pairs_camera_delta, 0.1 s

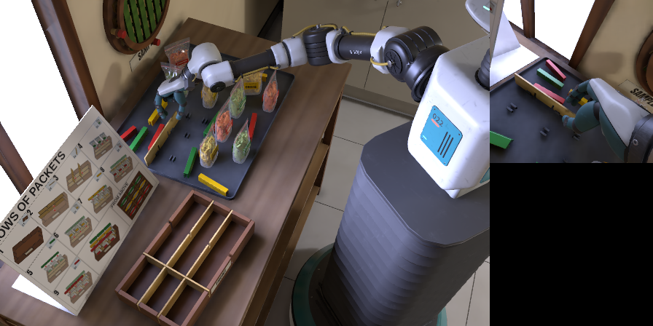R -218 -145 1553, -5 77 64, -97 -18 14, 28, tips 15 26 124, 23 68 126, 6 68 126, -10 40 67, -22 39 60. Base. Camera 2044, 0 -58 -82

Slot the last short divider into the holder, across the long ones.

position x=+0 y=+8 z=+12 rotation rx=+0.0 ry=+0.1 rz=+0.2 grip=+1 thumb thumb_x=+0 thumb_y=+0 thumb_z=+0 ring ring_x=+0 ring_y=+0 ring_z=+0 little little_x=+1 little_y=+0 little_z=-1 | base forward=+0 left=+0 turn_left=+0.0
